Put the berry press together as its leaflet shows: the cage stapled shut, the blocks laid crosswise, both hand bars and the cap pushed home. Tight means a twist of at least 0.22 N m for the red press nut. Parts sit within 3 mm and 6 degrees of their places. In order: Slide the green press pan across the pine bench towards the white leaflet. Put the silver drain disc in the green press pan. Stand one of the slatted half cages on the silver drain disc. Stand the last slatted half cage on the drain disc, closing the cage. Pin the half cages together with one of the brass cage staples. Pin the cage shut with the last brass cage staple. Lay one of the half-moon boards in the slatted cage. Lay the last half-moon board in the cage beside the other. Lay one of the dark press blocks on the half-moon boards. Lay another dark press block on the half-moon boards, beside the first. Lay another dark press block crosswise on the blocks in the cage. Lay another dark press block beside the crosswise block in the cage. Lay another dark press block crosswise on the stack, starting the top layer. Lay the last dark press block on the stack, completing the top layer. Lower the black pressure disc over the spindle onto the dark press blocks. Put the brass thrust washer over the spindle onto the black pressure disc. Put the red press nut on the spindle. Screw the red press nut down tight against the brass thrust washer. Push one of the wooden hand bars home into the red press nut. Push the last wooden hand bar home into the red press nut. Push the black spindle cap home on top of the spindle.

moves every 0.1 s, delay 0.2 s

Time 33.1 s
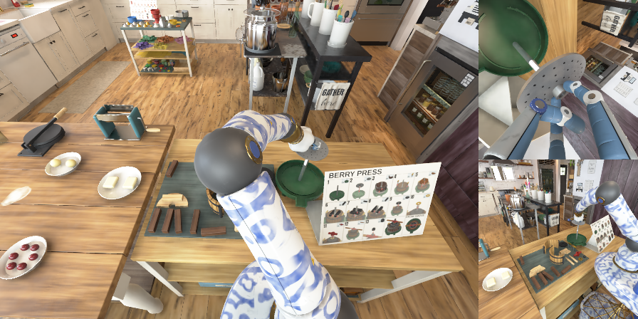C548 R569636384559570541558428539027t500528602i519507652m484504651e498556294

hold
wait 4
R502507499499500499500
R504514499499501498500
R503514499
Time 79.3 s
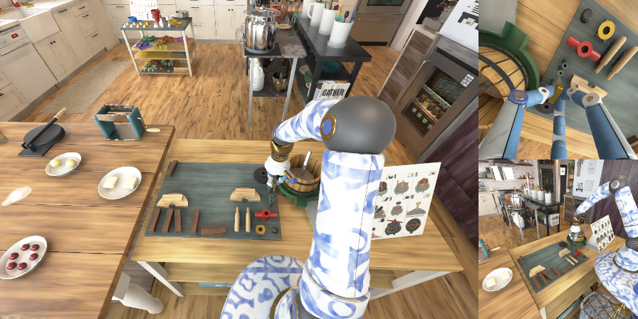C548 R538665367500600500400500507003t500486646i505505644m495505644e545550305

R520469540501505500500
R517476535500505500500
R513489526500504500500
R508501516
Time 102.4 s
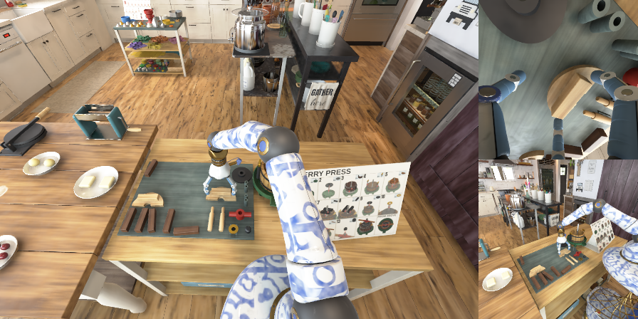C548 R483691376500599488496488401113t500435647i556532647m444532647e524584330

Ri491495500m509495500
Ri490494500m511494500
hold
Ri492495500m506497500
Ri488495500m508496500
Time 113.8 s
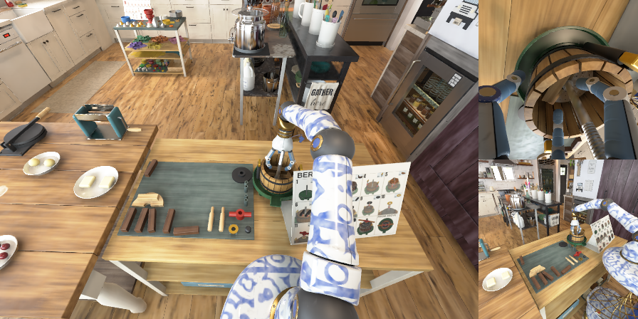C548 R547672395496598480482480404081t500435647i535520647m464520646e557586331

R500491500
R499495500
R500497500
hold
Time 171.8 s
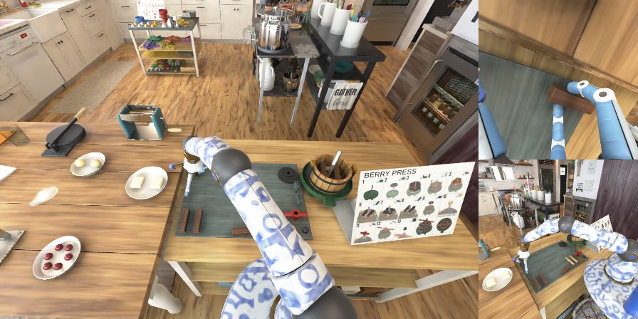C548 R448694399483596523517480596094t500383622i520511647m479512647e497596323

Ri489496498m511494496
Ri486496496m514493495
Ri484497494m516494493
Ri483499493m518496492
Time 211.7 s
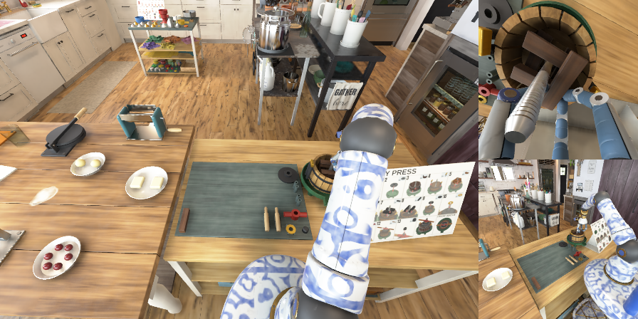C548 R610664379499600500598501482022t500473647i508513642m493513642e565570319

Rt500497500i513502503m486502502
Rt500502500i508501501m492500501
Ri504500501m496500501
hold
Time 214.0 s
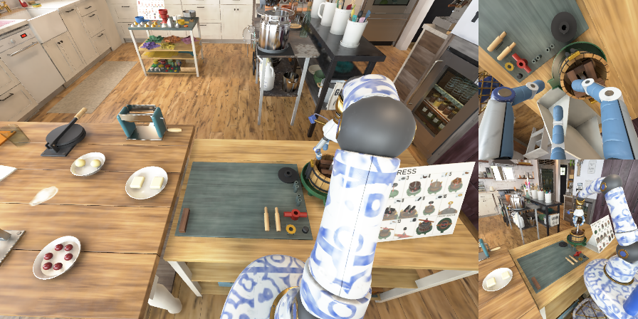C548 R580637373500600500591500542050t500467646i529516646m471516646e549549302

R445517488500468501500
R445517488500469501500
R445517488500469500500
R444518488499469501500
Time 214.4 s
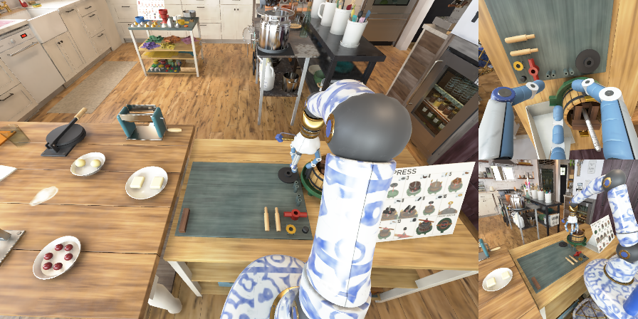C548 R555645368500600500560500580050t500467646i529516646m471516646e543545297

R444518488499469501500
R445518488500469501500
R445517488500469501500
R445517488500469501500
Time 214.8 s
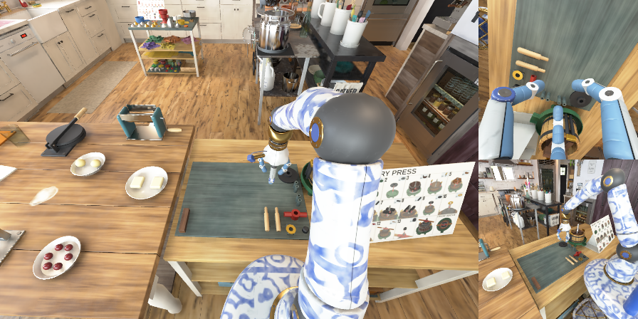C548 R530653363500600499516501599050t500467646i529516646m471516646e537545296

R445518488500469500500
R445518487500469500500
R445518488500469501500
R445518488500469501500
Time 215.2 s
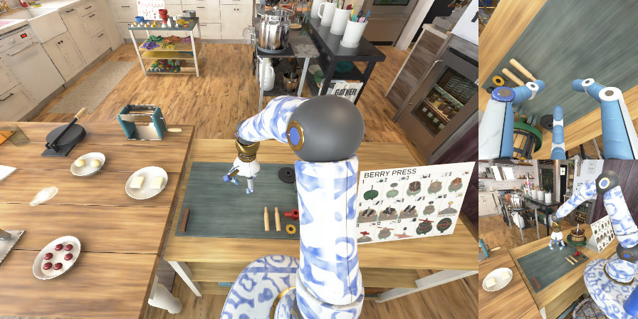C548 R506661358501600499468501595050t500467646i529516646m471516646e529547300

R445518487500468501500
R445518487500468501500
R445518487500469501500
R445518487500469501500
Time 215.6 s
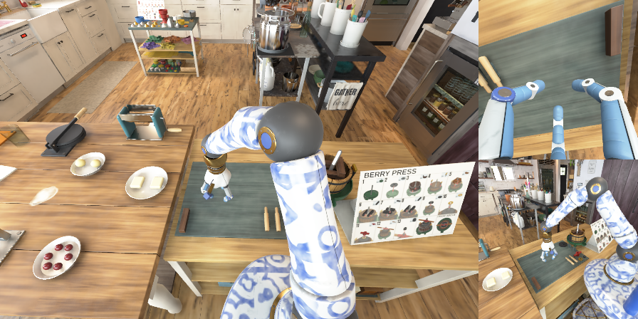C548 R481669352501600499427501569050t500467646i529516646m471516646e520554305

R447517488500470501500
R457514490500475501500
R467511492501481501500
R478507494501487501500
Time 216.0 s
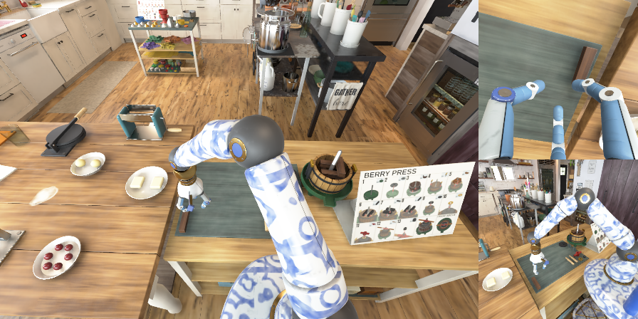C548 R457677347501600498404502527050t500467646i529516646m471516646e508564311

R486505496500492501500
R492503499500496501500
R496501499500498501500
hold
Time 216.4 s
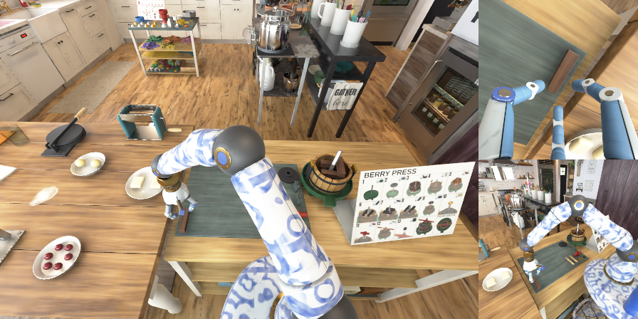C548 R446681344501600499400501505050t500467646i529516646m471516646e502570312

hold
R500500500500500500500
hold
R500501500
R500505501
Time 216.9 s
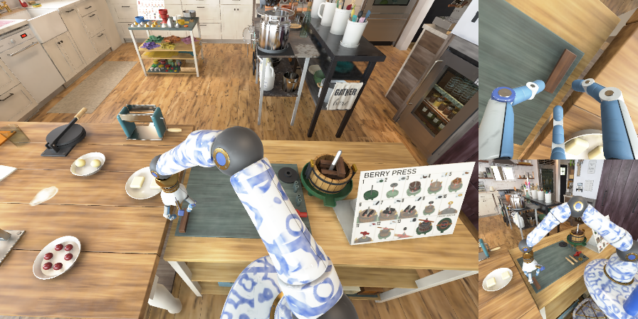C548 R445682344500600499400500503050t500467646i529516646m471516646e501570312

R500512501501500500500
R500519501
R500524501501500499500
R500521501
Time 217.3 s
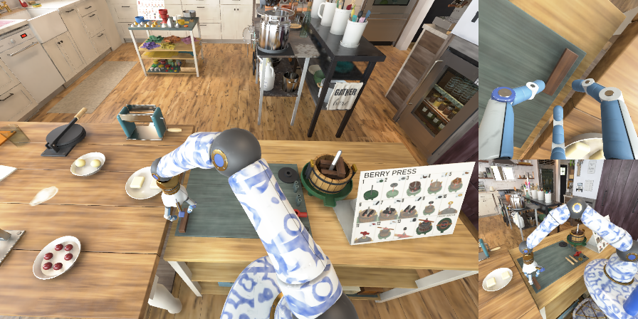C548 R445685344500600499400500503050t500467646i529516646m471516646e500572313

R500514500
R501506500
R500502500
R500500500
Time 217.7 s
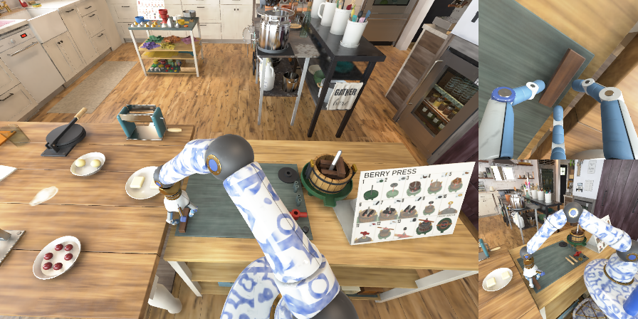C548 R445693345501600500400501503050t500467646i529516646m471516646e497577314

hold
Rt500502500i498499500m502499500
Rt500504500i496498500m504498500
Rt500504500i496498500
Rt500504500i496498500m504498500
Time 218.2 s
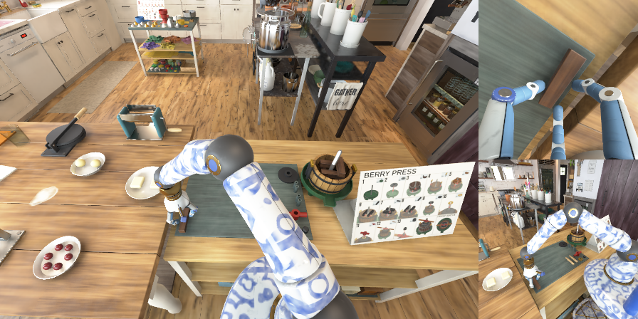C548 R445694345501600500400501503048t500468646i528516646m472516646e497577315

Rt500504500i496498500m504498500
Rt500504500i496498500m504498500
Rt500504500i496498500m504498500
Rt500505500i496498500m504498500
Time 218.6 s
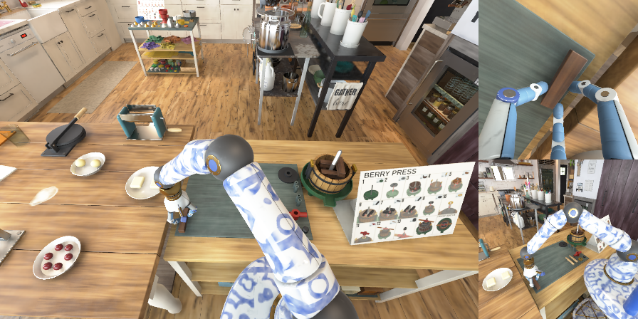C548 R445694345501600500400501503037t500473646i523513646m477513646e497577315

Rt500499500i496497500m504497500
Ri501500500m504497500
Ri501500500m504496500
Rt500507498i493496497m505496497
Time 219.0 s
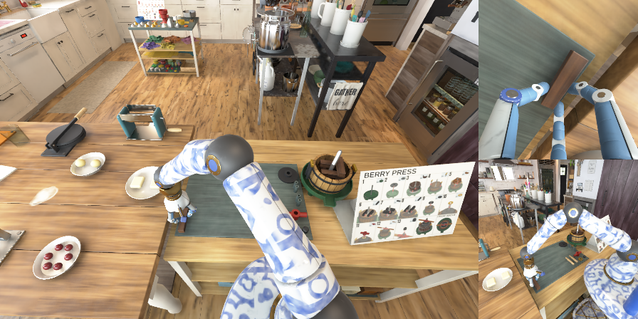C548 R445693345501600500400501503032t500474647i520512647m480512647e497577315

Rt500519493i478487489m518489489
Rt500529485i468481478m529482478
R500498500t500531482i472480477m528480476
R500490500t500534481i483480484m519480483
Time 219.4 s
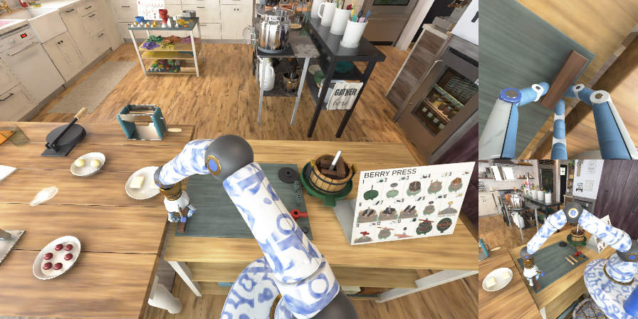C548 R445694345501600500400501503019t500476647i509510643m490510643e497577315

R503481501t500532482i479481480m520482482
R518477505500501500500t500531483m520481482
R534477511m522480480
R545479514500501500500
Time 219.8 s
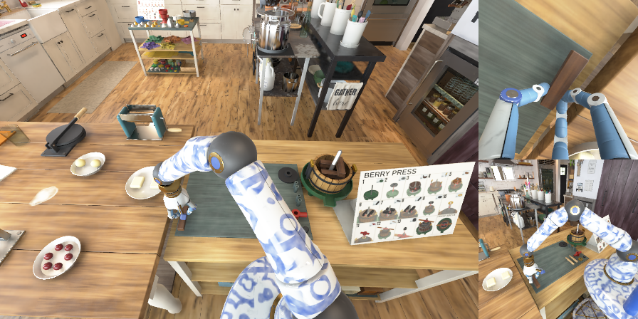C548 R446688345501600500400501503015t500477646i505510642m494510642e499574314

R549481516500502500500
R550482517
R551482517499501499500
R551483516499502499500
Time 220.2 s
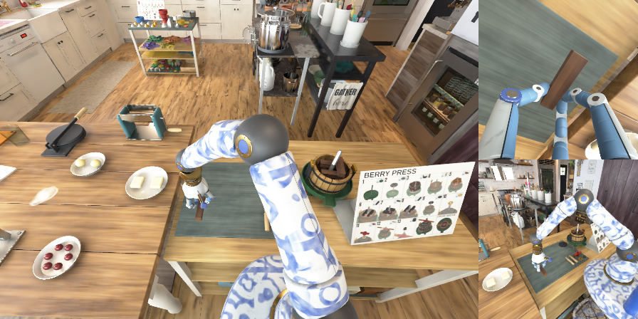C548 R466679352500600501400500506015t500477646i505510642m494510642e512564313

R550483516
R550482516500501500500
R550482517500501500500
R550483517500502500500
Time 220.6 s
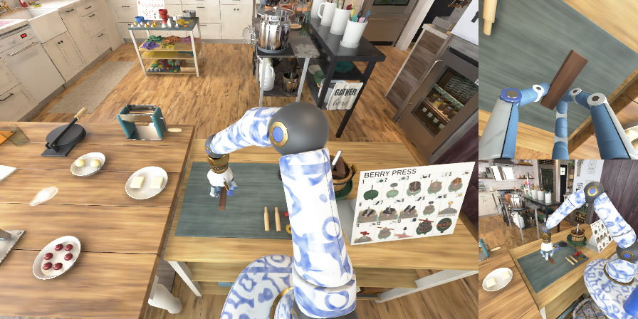C548 R488671359500600500400500508015t500477646i505510642m495510642e526557311

R550483517
R551483516499501499500
R551482516500501499500
R550483516500502500500e525498495
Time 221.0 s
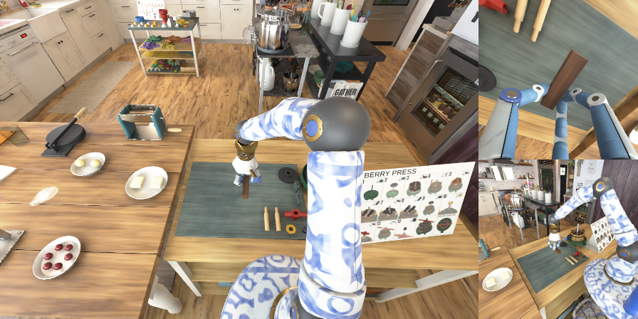C548 R511664366500600500400500510015t500477646i505510642m495510642e539553308

R550483516e524500497
R550483517500501499500e521501498
R550483517500502499500e519502498
R550483516
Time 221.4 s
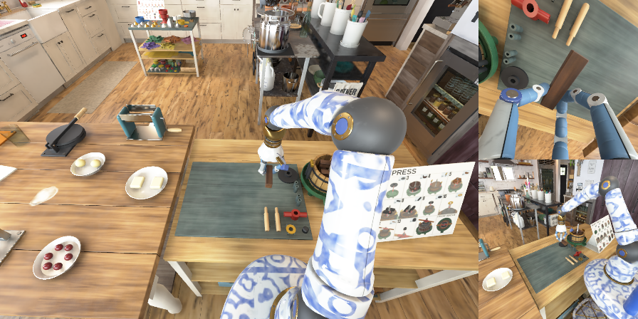C548 R533656373500600500401500512015t500477646i505510642m495510642e550552305

R550483516500501500500
R550483516500502500500
R551483516
R551484516500501499500
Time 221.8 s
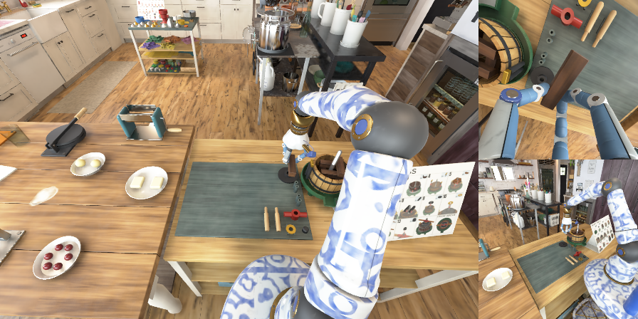C548 R555648380500600500401500514015t500477646i505510642m495510642e559553305

R550484516501501499500
R550484516501502500500
R549488515500502500500
R540509513
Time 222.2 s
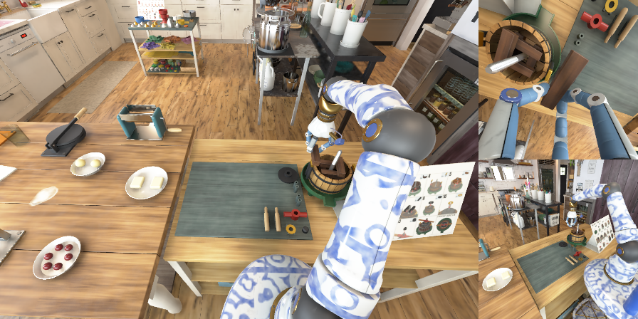C548 R578641387500600500401500516015t500477646i505510642m495510642e567558308

R528529510
R514535505
R504531502501501499500
R499523500
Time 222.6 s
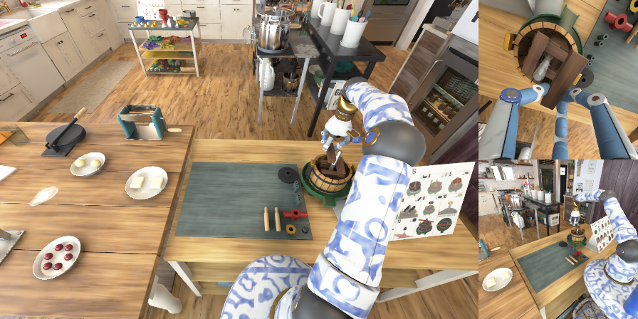C548 R594647392499600499402499517015t500477646i505510642m495510642e574569314

R498515500
R499509499
R500504500
hold
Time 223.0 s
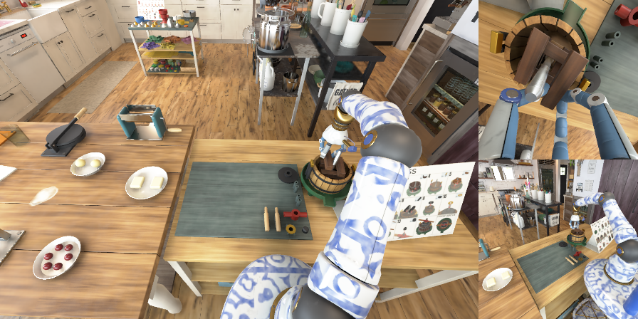C548 R594656392500600500402500518015t500477646i505510642m495510642e575572316

hold
hold
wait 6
R500504500
R501508500499499500500
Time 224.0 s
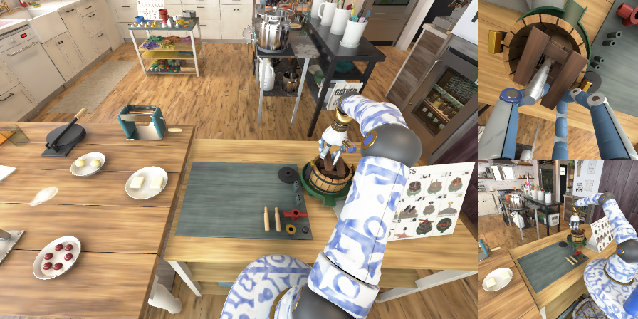C548 R594657392500600500402500518015t500477646i505510642m495510642e575572316

R502511500
R503513499500499499500
R502512499
R501508500
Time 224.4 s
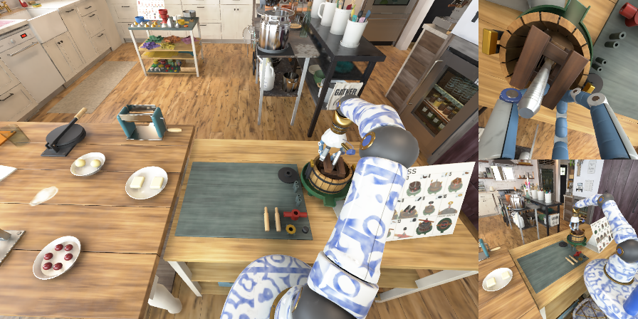C548 R594661392500600499401500517015t500477646i505510642m495510642e576574317

hold
R500500500
hold
hold
Rt500524488i482486485m518486485
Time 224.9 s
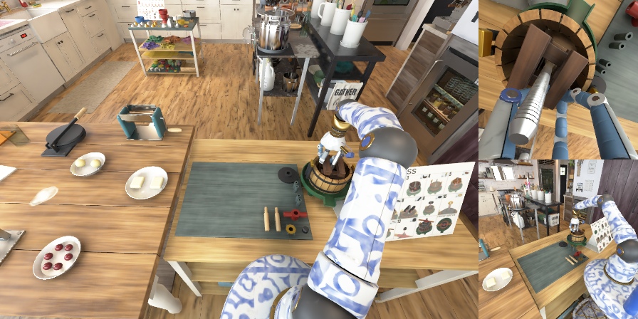C548 R595664392501600500401501517015t500477646i505510642m495510642e576575317

Rt500508497i494494496m506494496
Rt500499500i501500500m499500500
Rt500499500
Rt500499500i501501500m499501500
Rt500499500i502501500m498501500
Rt500495500i507503501m493503501
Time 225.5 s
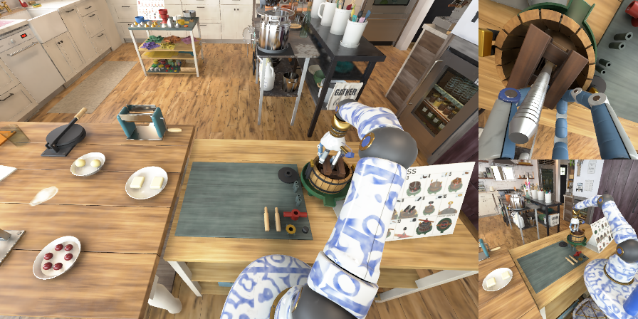C548 R595664392501600500401501517019t500474647i507511642m493511642e576575317

Rt500490500i516505503m484505503
Rt500493500i517504504m484504504
Rt500498500m487502503
Rt500502500i507501502
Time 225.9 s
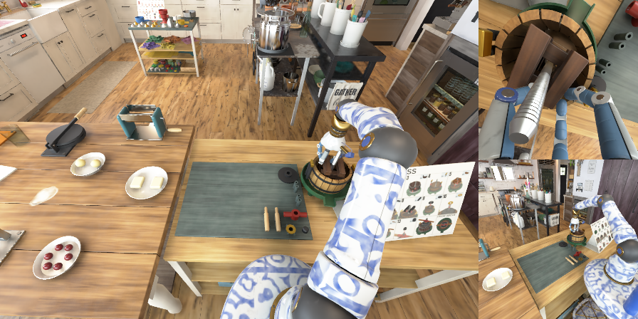C548 R595664392501600500401501517031t500468647i514514644m486514644e576575317

hold
Ri502500500m498500500
Rt500501500
R500499500
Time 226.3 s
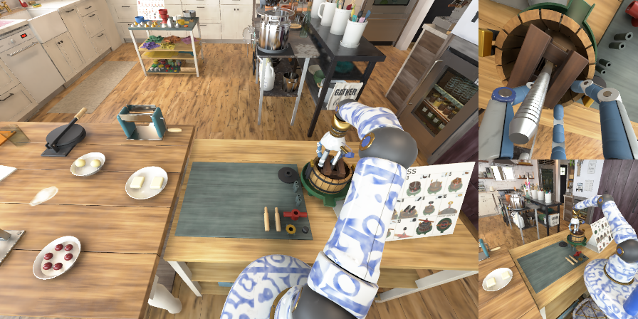C548 R595664392501600500401501517048t500467647i527516647m473516646e576575317

R500496500i501500500
R500492500
R500487500
R500483499
R500483499
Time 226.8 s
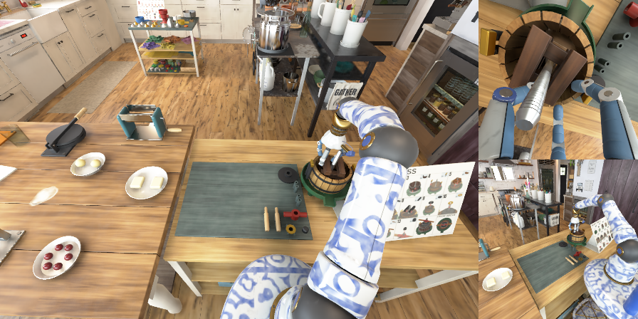C548 R595661392501600500401501517048t500468647i528516647m472516646e576574317

R500484500
R500487500
R499491500
R499494500
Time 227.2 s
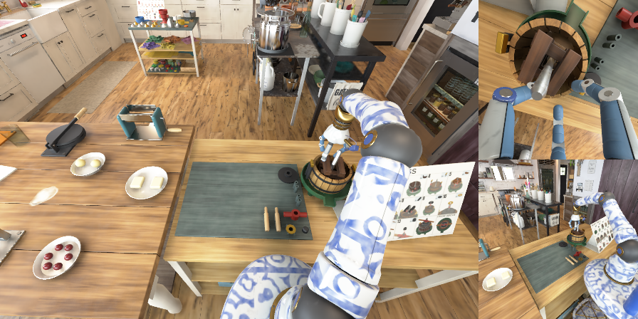C548 R595654392501600500401501517048t500468647i528516647m472516646e575572316

hold
R500499500
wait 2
R500490500t500506500i496497500m504498500
R499480500
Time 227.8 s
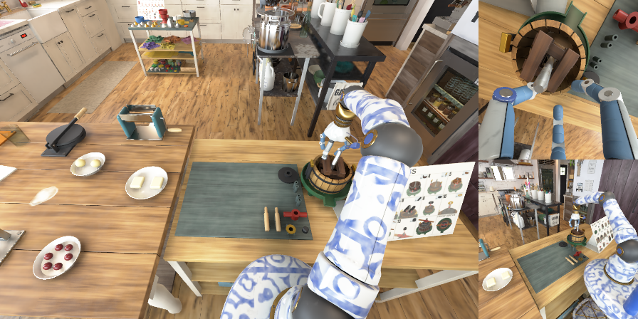C548 R595652392501600500401501517048t500468647i528516647m472516646e575571315

R492477499t500506500i496498500m504498500
R484482498t500505500i496498500m504498500
R473501496i496498500m504498500
R466520495t500504499i495497499m504497499
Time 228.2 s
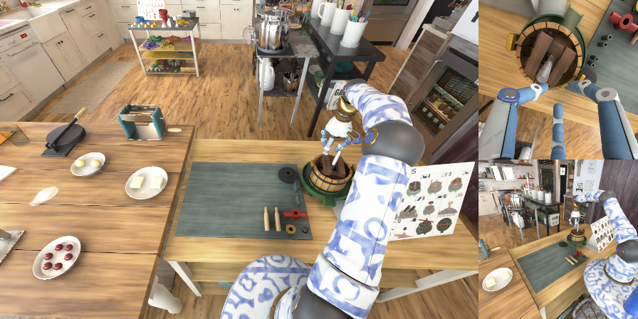C548 R593645392501600500401501517039t500474647i524514647m476514646e573569314

R472526495t500511496i487493495m512493495
R483523496t500499500i499500500m501499500
R493517498t500496501
R498512500
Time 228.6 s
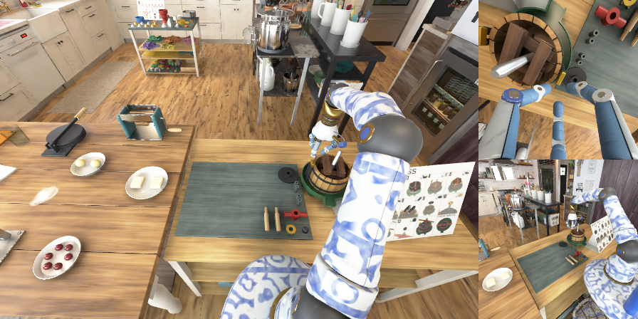C548 R581651390501600500401501517024t500481645i517510645m482510645e569565313

R500508500
R500504500
R500501500
hold
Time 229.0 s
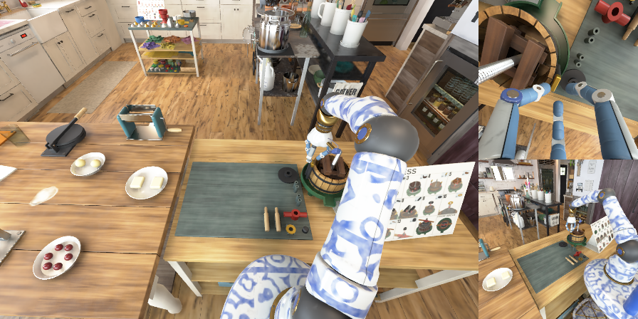C548 R579657390501600500401501517029t500477646i519512646m481511646e569566314

R500500500
hold
R500500500
R500503500
R501507500500501500500
R501511499
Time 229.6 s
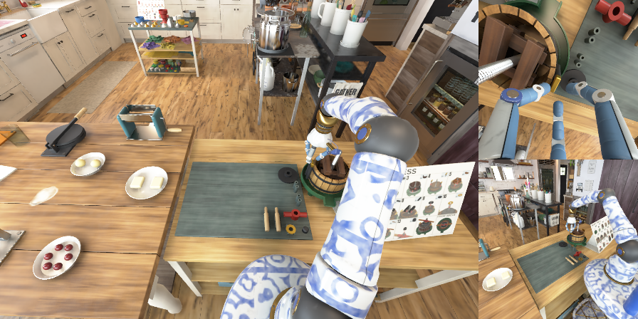C548 R579657390501600500401501517029t500477646i519512646m481511646e569566314

R501513499
R501512500
R500510500
hold
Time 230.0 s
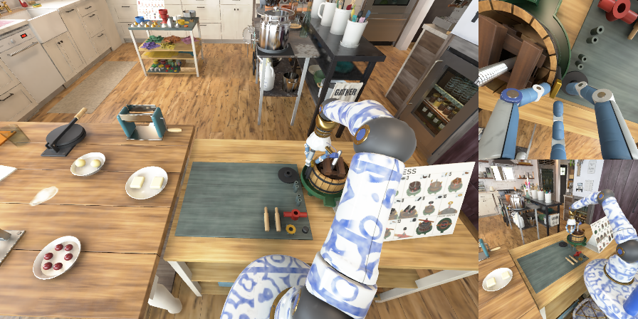C548 R580662390501600500402501518029t500477646i519512646m481511646e569568315

R500501499500500500500
hold
hold
Rt500502500i498499500m502499500
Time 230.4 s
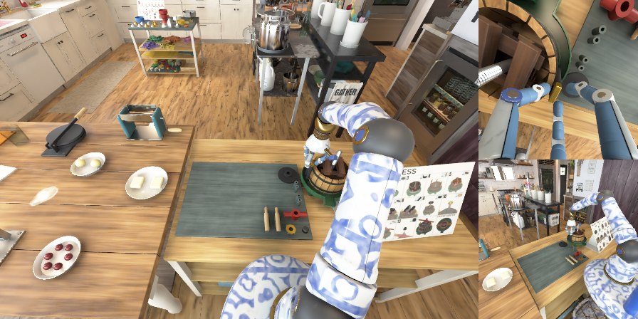C548 R579664389500600499402501518029t500477646i519512646m481511646e570569316

Rt500505500i497498500m504498500
Ri497498500
Rt500505500i496498500m504498500
Rt500504500i496498500m504498500
Rt500505500i496498500m504498500
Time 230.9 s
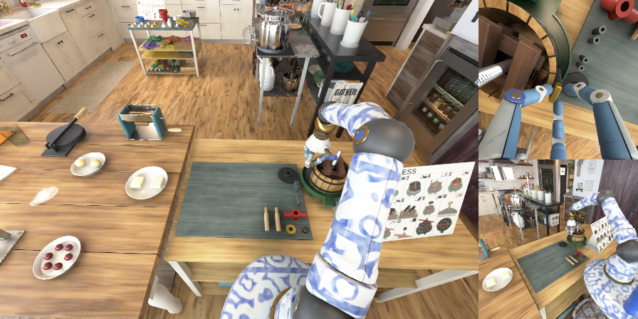C548 R579664389501600500402501518022t500481646i517510646m484509646e570569316

Rt500499500i496497500m504498500
Ri496497500m504497500
Ri496497500m504497500
Ri496497500m504496500
